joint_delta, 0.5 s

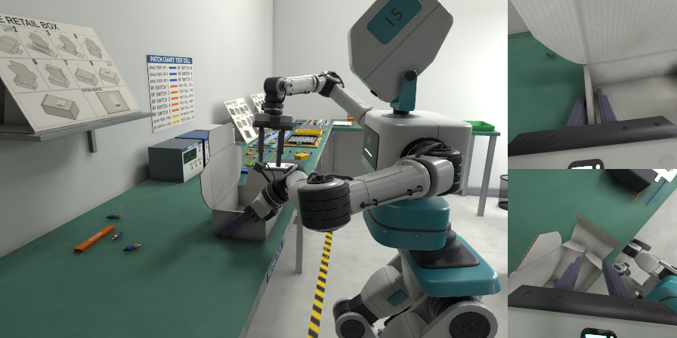R joints 132 42 -116 103 -57 79 -53, 439 -166 154, 6 16 -99, -96 -27 -10, 52. L joints 86 39 -99 123 -149 73 -94, 543 94 21, 76 -13 -64, -18 -98 0, 23. Torso joints 226. Base. Camera 351 1033 461, 11 -96 -26, -99 -12 -1

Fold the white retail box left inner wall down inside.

R440722577510512525032500 L493489462491438491469500 T499 B500500500
